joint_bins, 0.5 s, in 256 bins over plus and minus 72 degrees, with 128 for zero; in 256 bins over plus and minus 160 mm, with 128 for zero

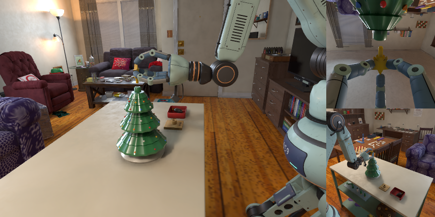R joints -5 22 137 0 -81 -63, 551 55 1089, 99 9 6, -11 88 47, 25, tips 0 -21 146, 17 10 147, -18 10 147. Torso joints 257. Base. Camera 385 638 1176, 15 -93 -34, -99 -15 -3

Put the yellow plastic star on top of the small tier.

129 132 127 127 124 128 18 128 128 128 128 128 128 128 128 128 128 128 128 128
